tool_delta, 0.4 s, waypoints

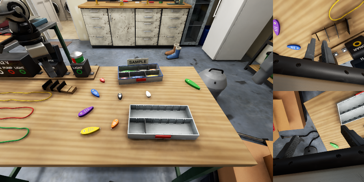R 308 138 168, 0 100 0, -98 0 18, 110. L -338 263 369, 1 100 -1, -67 1 74, 17. Base. Head 6 45. Camera 1226, 0 70 71, 100 0 0

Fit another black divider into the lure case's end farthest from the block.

R500500500 L534590511500500437500 B500500500 E499500
